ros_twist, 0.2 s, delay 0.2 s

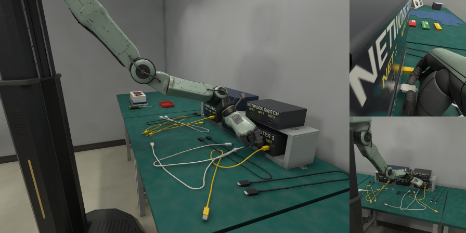R 781 -104 840, 48 3 -88, 7 -100 1, 0, tips 17 45 127, 24 73 131, 8 55 75, -14 52 67. Base. Camera 392 -838 1211, 6 95 -30, 100 -7 -2

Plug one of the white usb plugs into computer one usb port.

twist: {linear: {x: 0.005, y: -0.003, z: 0.004}, angular: {x: 0.08, y: -0.05, z: -0.06}}
gripper: {position: 0.000}
thumb: {thumb_x: 0.000, thumb_y: 0.000, thumb_z: 0.000}
index: {index_x: 0.000, index_y: 0.000, index_z: 0.000}
middle: {middle_x: 0.000, middle_y: 0.000, middle_z: 0.000}
ring: {ring_x: 0.000, ring_y: 0.000, ring_z: 0.000}
cmd_vel: {linear: {x: 0.000, y: 0.000}, angular: {z: 0.00}}
